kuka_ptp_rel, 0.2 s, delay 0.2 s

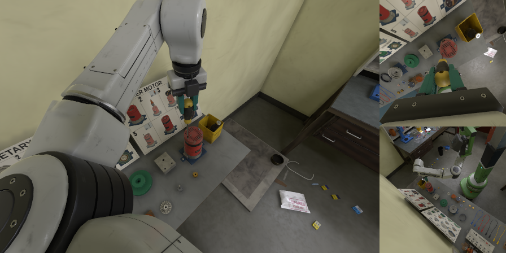R joints -60 83 76 83 -81 -103 145, 836 162 343, 0 0 -100, 25 -97 0, 31. Torso joints 586. Base. Head -6 52. Camera 517 187 650, 61 -6 -79, -10 -99 0

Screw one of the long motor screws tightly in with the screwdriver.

PTP_REL {A1 0.11, A2 -0.33, A3 -1.14, A4 -0.14, A5 0.56, A6 -0.96, A7 -22.36}
GRIP(21.5)
